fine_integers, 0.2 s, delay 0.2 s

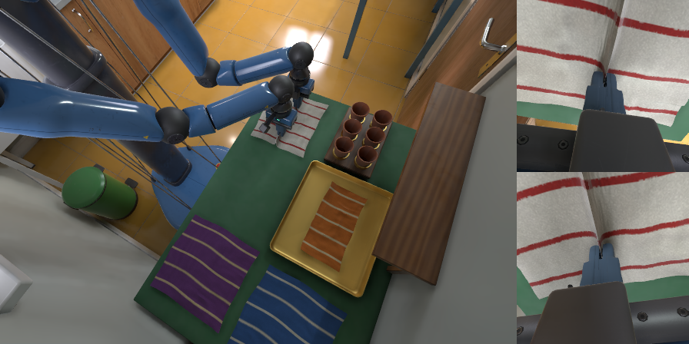R 448 232 22, 2 0 -100, 100 1 2, 2. L 447 372 21, 3 0 -100, -100 -2 -3, 2. Base. Camera 656 -197 796, -25 30 -92, 87 48 -8
44825,23219,2157,22003,22227,255,203,44705,37215,2120,-22238,21864,-284,208,0,0,0

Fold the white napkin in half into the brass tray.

44952,23080,4909,21549,21751,1076,306,44875,37206,4941,-21779,21588,-1173,304,1,-3,5
